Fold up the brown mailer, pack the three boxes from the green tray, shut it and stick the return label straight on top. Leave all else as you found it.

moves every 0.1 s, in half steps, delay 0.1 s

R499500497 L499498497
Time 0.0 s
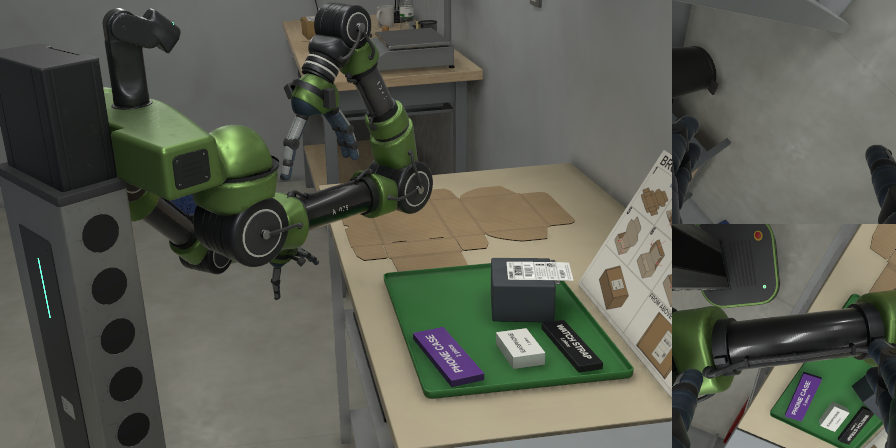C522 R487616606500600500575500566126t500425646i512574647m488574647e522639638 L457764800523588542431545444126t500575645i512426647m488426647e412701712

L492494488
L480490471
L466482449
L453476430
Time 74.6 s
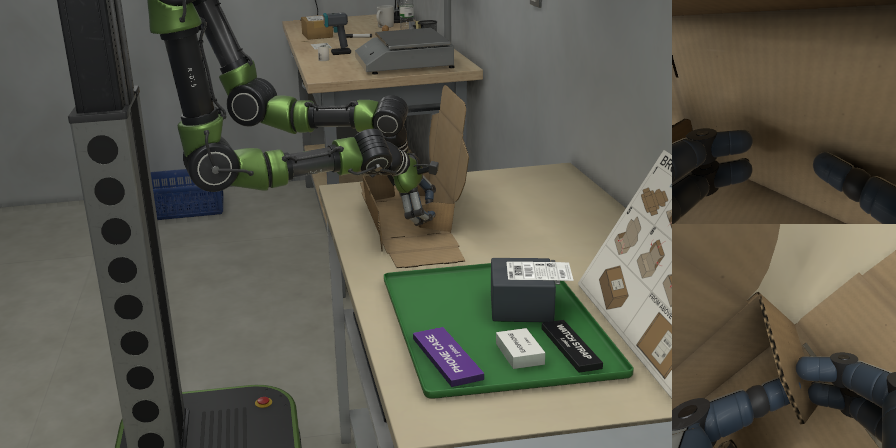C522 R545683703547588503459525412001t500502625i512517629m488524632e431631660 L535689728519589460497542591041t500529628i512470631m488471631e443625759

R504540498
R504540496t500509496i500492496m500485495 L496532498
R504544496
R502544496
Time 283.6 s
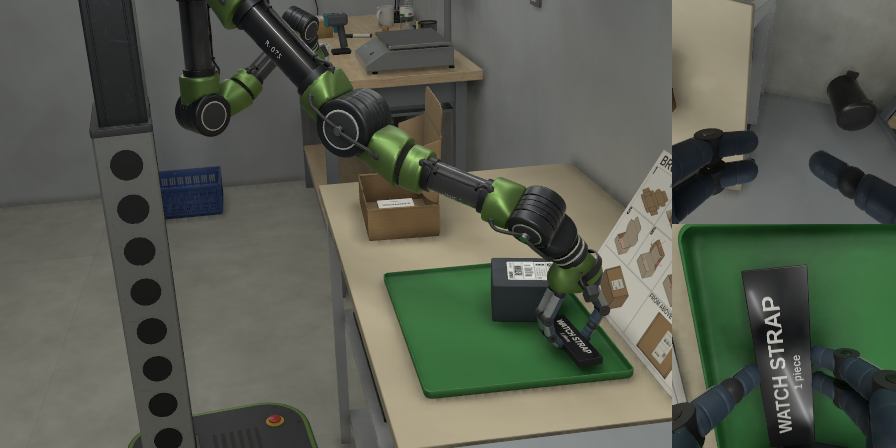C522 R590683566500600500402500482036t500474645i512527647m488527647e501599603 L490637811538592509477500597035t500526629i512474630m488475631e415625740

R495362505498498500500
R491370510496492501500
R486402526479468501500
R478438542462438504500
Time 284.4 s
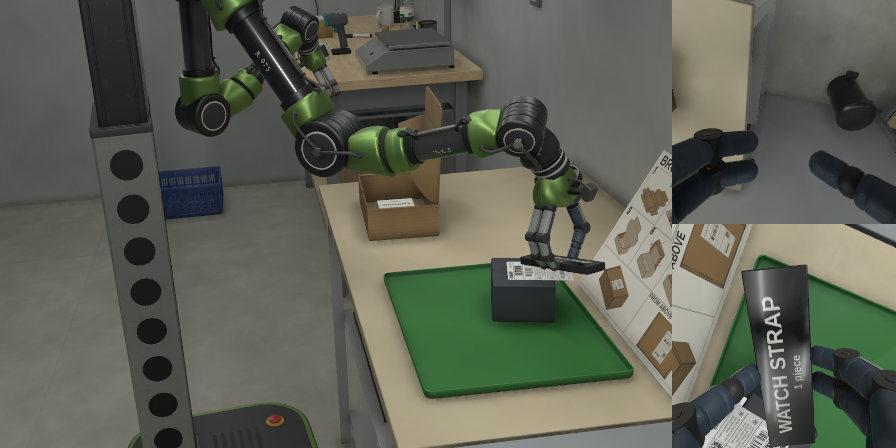C522 R585652574505596472420487442036t500474645i512527647m488527647e490611615 L490637811538592509477500597035t500526629i512474630m488475631e415625740

R460490567451406507500
R458492566453404508500
R454492565455404508500
R452492567455402508500
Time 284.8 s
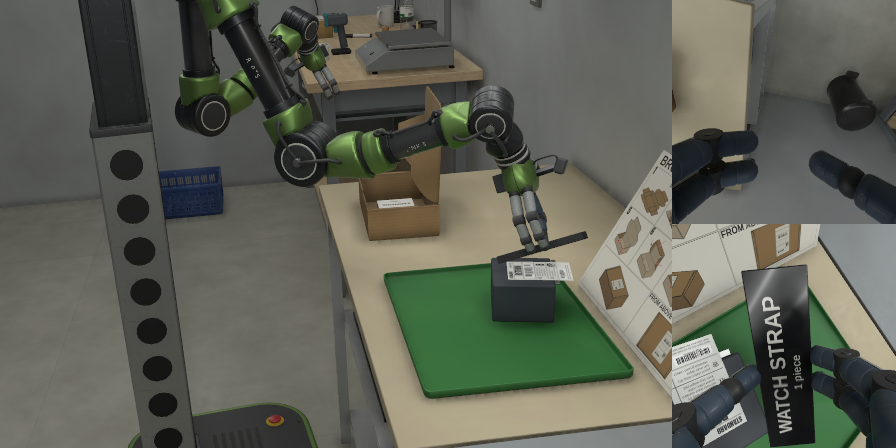C522 R578650586524584451464461415036t500474645i512527647m488527647e479618624 L490637811538592509477500597035t500526629i512474630m488475631e415625740

R451492571457402509500
R449494570459402507500
R447494572461402508500
R443496571463400508500
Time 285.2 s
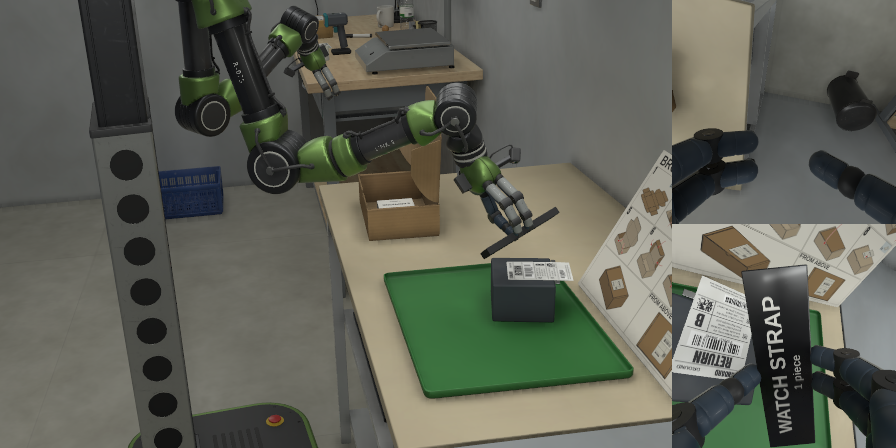C522 R570648598551572453518438424036t500474645i512527647m488527647e465623631 L490637811538592509477500597035t500526629i512474630m488475631e415625740

R442496573466398507500
R440498573466398507500t500514496m500486496
R440500574466398505500
R438500574466398505500
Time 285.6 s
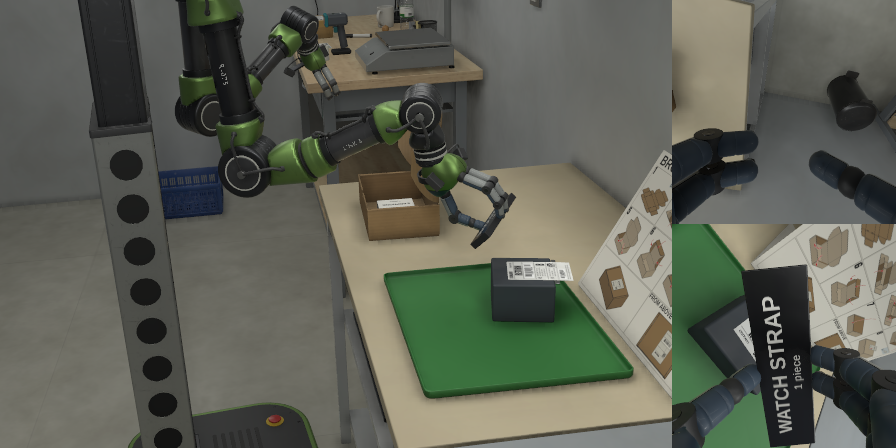C522 R561648611571566477557426464036t500474645i512527647m488527647e451625635 L490637811538592509477500597035t500526629i512474630m488475631e415625740

R438502574469398503500
R438502574469398503500
R438504572467398501500
R439504570465398500500
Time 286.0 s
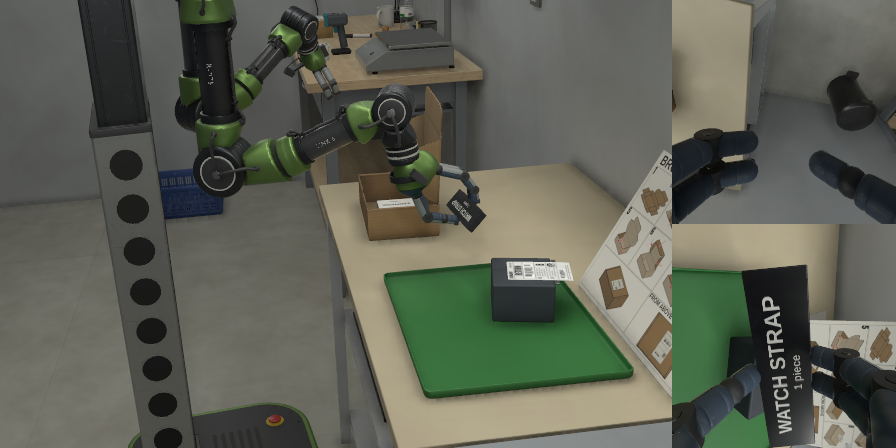C522 R550648626574567510564426520036t500474645i512527647m488527647e439625637 L490637811538592509477500597035t500526629i512474630m488475631e415625740

R439506570465398500500
R441506569463398500500
R442508567463398500500
R445506563462398497500
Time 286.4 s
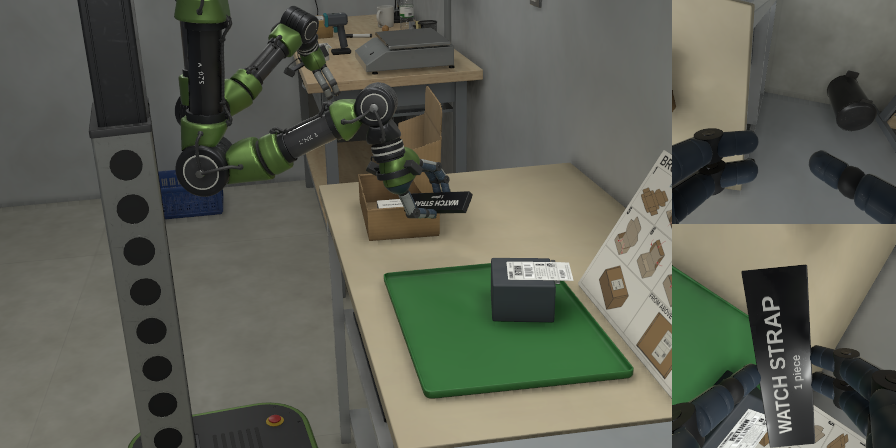C522 R539649639558572538535436569036t500474645i512527647m488527647e431624637 L490637812538592509477500597035t500526629i512474630m488475631e415625740

R445508561462400497500
R447508560462400495500
R447510560460400495500
R448508558460400495500
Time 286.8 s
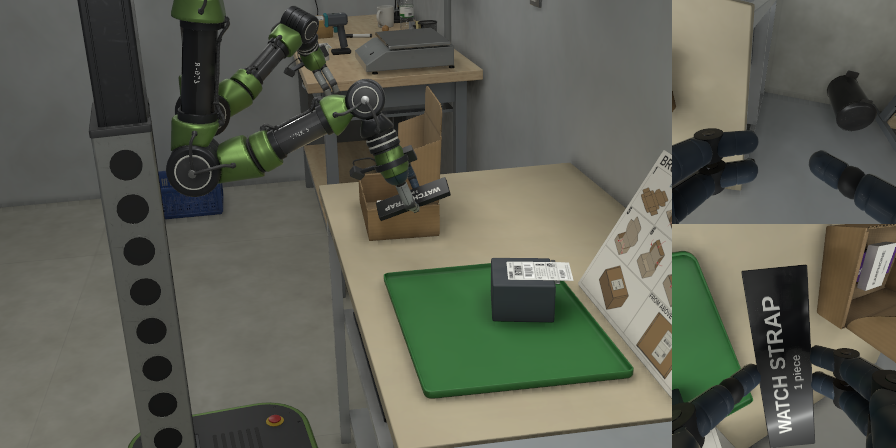C522 R529651651531582547483456588036t500474645i512527647m488527647e426624635 L490637812538592509477500597035t500526629i512474630m488475631e415625740

R448508556458402495500
R451510554459402493500
R451510554459402493500
R451510554459402491500
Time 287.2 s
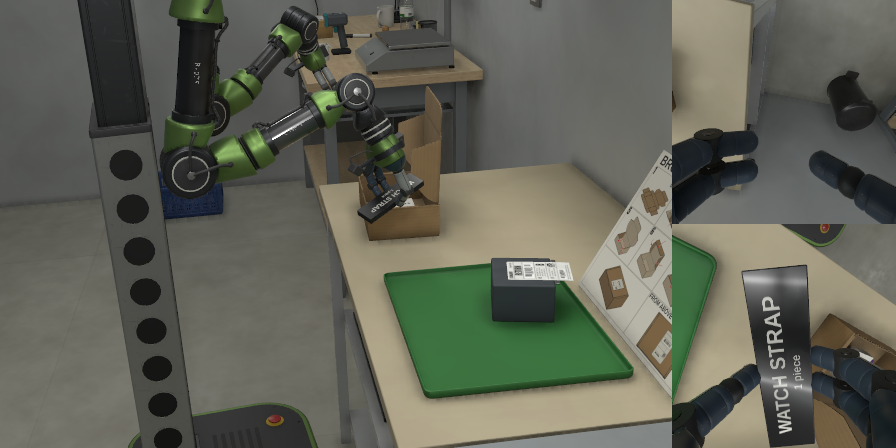C522 R519653661507593536431479569036t500474645i512527647m488527647e424623630 L490637812538592509477500597035t500526629i512474630m488475631e415625740

R453510555459402491500
R456512560461406489500
R467512574467424490500
R477510593477444493500
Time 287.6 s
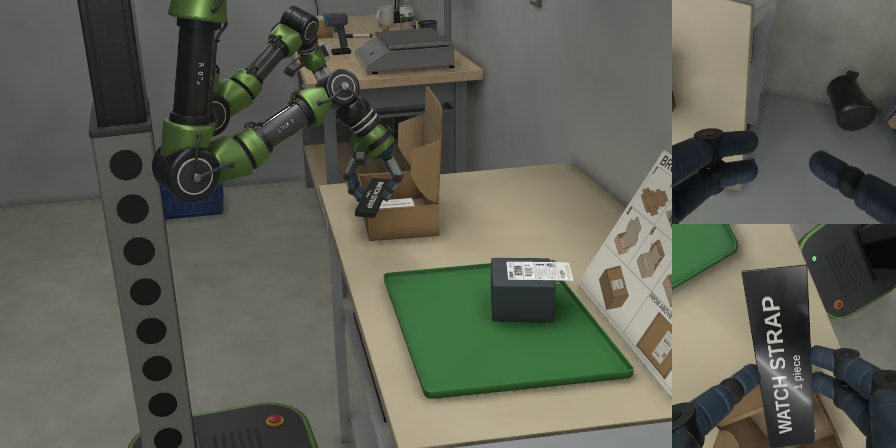C522 R511655670498599511402496520036t500474645i512527647m488527647e424622623 L490637812538592509477500597035t500526629i512474630m488475631e415625740

R492508615489470495500
R503508632496486499500
R513508642
R516508645
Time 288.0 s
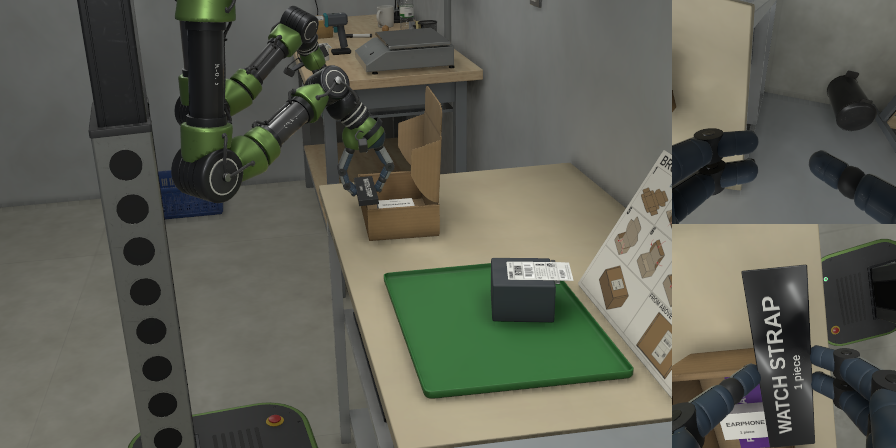C522 R508657689501600499400501495036t500474645i512527647m488527647e436624626 L490637811538592509477500597035t500526629i512474630m488475631e415625740

R525508641
R532506630
R538506605
R538506576
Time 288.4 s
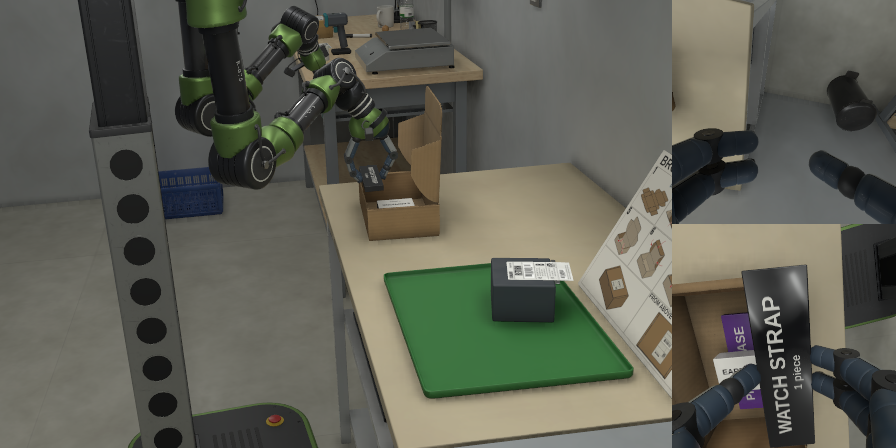C522 R513659715500600499400500494036t500474645i512527647m488527647e450625644 L490637812538592509477500597035t500526629i512474630m488475631e415625740

R528504541
hold
R502498500t500514497i500487496
R498498498
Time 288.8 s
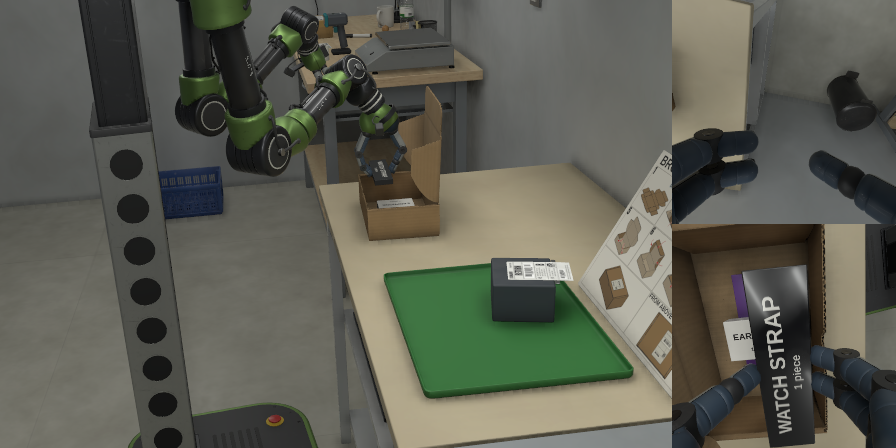C522 R518660726500600499400500494036t500474645i512527647m488527647e455623653 L490637812538592509477500597035t500526629i512474630m488475631e415625740

hold
R500500498
R513508499
R525520498
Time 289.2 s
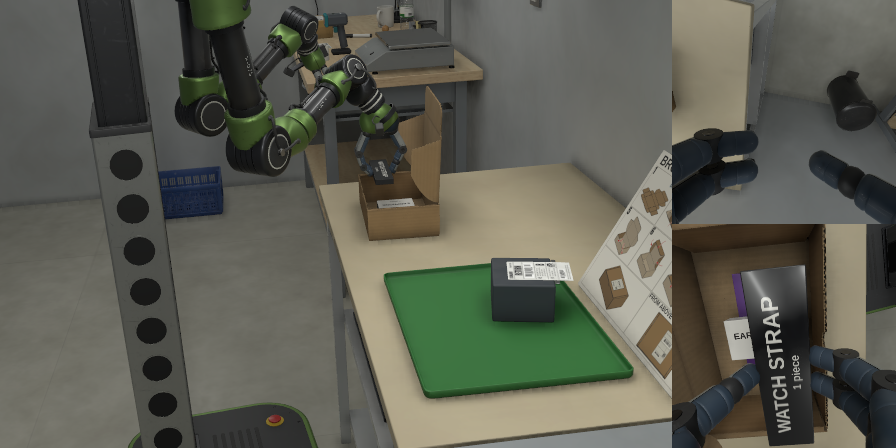C522 R518660725500600500400500494036t500473646i512526646m488526646e455623653 L490637812538592509477500597035t500526629i512474630m488475631e415625740

R538536496
R544550496
R533564497
R517572498502500498500
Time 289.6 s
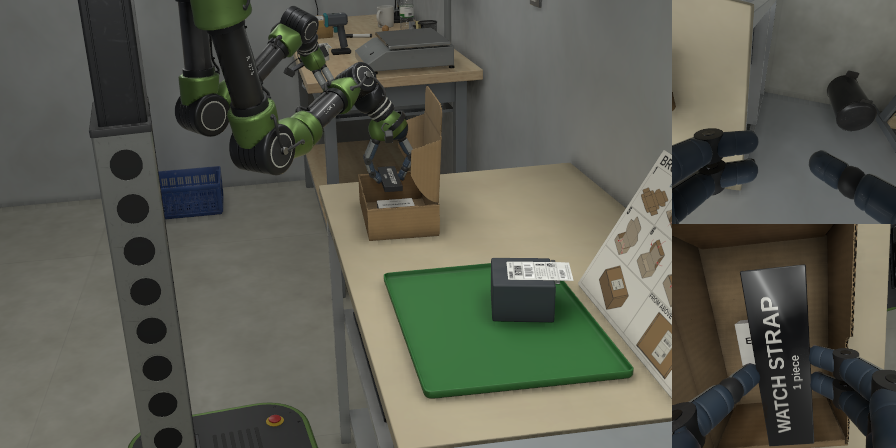C522 R524666725500600499400500494036t500473646i512526646m488526646e457623655 L490637812538592509477500597035t500526629i512474630m488475631e415625740

R503564497
R498548498
R498526498
hold
